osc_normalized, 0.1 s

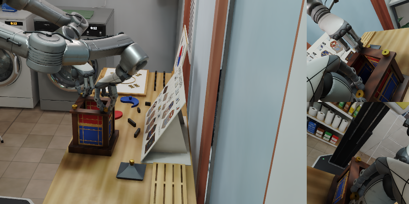R 584 -59 199, 1 0 -100, -96 28 -1, 13, tips 16 36 134, 26 65 136, 7 64 135, -11 43 72. L 464 63 199, 0 1 -100, -88 47 0, 12, tips 16 -36 134, 26 -65 136, 7 -64 136, -11 -43 71. Base. Camera 848 -1397 842, -6 91 -41, 100 9 4

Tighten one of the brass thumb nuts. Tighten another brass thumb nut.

[0.004, -0.001, 0.000, 0.003, -0.003, -0.342, 0.95, 0.000, 0.046, -0.018, -0.005, -0.043, -0.005, 0.000, -0.016, -0.011, 0.000, 0.001, -0.006, 0.000, 0.000, 0.000, -0.007, 0.011, -0.344, 1.00, 0.007, -0.054, -0.026, -0.005, 0.027, -0.012, 0.000, 0.022, -0.014, 0.000, 0.000, 0.000, 0.000, 0.000, 0.000]
